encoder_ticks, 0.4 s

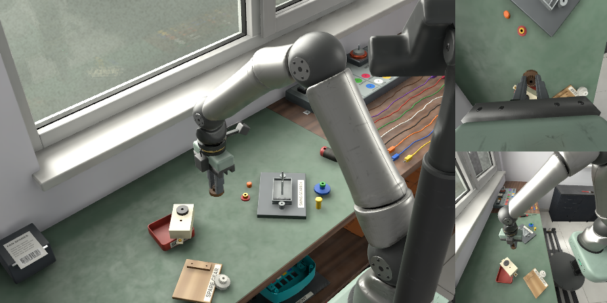R joints 4 31 8 104 -6 45 103, 549 23 113, 0 0 -100, -100 10 0, 18. Torso joints 404. Base. Camera -283 645 1026, 62 -49 -61, -66 -75 -6
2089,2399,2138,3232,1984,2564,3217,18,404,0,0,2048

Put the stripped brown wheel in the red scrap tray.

1975,2439,2087,3161,2019,2589,3458,12,404,0,0,2048
